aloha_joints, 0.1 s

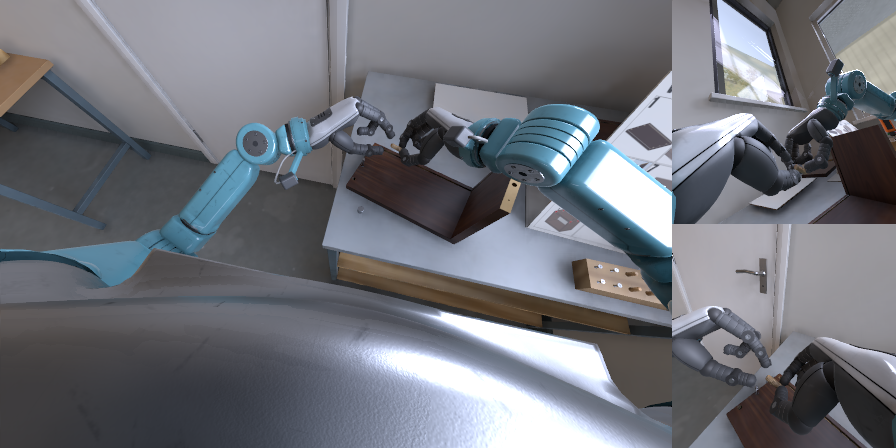R joints 58 44 -59 130 40 -65 83, 463 -50 906, -5 57 -82, 100 9 0, 0, tips 17 36 107, 19 53 108, 7 45 64. L joints 22 22 -26 114 89 -35 -30, 457 -13 933, 11 -87 -49, -53 37 -76, 7, tips 15 -31 124, 15 -62 125, 6 -44 74. Torso joints 236. Base. Head 12 69. Camera 152 11 1264, 35 7 -93, 21 -98 0
[0.382, 0.383, -0.460, 1.998, 1.557, -0.616, -0.525, 0.08, 0.015, -0.031, 0.124, 0.015, -0.062, 0.125, 0.006, -0.044, 0.074, 1.017, 0.775, -1.025, 2.269, 0.703, -1.134, 1.443, 0.00, 0.017, 0.036, 0.107, 0.019, 0.053, 0.108, 0.007, 0.045, 0.064, 0.236, 0.000, 0.000, 0.000, 0.207, 1.200]

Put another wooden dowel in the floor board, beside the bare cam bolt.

[0.390, 0.372, -0.484, 1.998, 1.505, -0.604, -0.505, 0.08, 0.015, -0.030, 0.125, 0.015, -0.063, 0.126, 0.006, -0.043, 0.075, 1.017, 0.775, -1.025, 2.269, 0.703, -1.134, 1.443, 0.00, 0.018, 0.039, 0.105, 0.020, 0.050, 0.106, 0.007, 0.045, 0.064, 0.236, 0.000, 0.000, 0.000, 0.206, 1.200]
